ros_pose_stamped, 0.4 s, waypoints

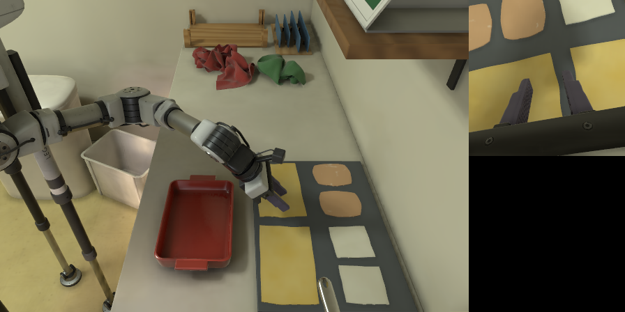R 803 347 943, 53 36 -77, 56 -83 0, 41. Base. Camera 1047 -235 1604, -42 64 -65, 84 55 0
pose: {position: {x: 0.8025, y: 0.3466, z: 0.9430}, orientation: {x: -0.899, y: -0.276, z: -0.324, w: 0.100}}
gripper: {position: 0.0407}
base: {forward: 0.0000, left: 0.0000, turn_left: 0.000}

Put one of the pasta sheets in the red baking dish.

pose: {position: {x: 0.8010, y: 0.3595, z: 0.9113}, orientation: {x: -0.897, y: -0.282, z: -0.324, w: 0.102}}
base: {forward: -0.0001, left: 0.0001, turn_left: 0.000}
